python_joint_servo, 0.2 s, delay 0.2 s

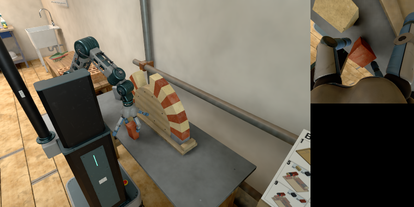R joints 44 113 33 106 0 41 17, -174 -269 90, 1 0 -100, -99 -11 -1, 88, tips 0 -53 157, 124 0 138, 0 54 158, -124 0 138. Torso joints 595. Base. Camera -980 95 821, 69 -47 -56, -60 -80 -7
arm.servo_j([0.765, 1.969, 0.578, 1.857, -0.003, 0.712, 0.303])
arm.gripper.move(0.088)
arm.move_thumb(0.000, -0.053, 0.157)
arm.move_index(0.124, 0.000, 0.138)
arm.move_middle(0.000, 0.054, 0.158)
arm.move_ring(-0.124, 0.000, 0.138)
torso.move(0.595)
base.move(0.000, 0.000, 0.000)

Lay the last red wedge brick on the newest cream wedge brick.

arm.servo_j([0.765, 1.969, 0.588, 1.858, -0.003, 0.700, 0.303])
arm.gripper.move(0.084)
arm.move_thumb(0.000, -0.047, 0.157)
arm.move_middle(0.000, 0.048, 0.158)
arm.move_ring(-0.123, 0.000, 0.139)
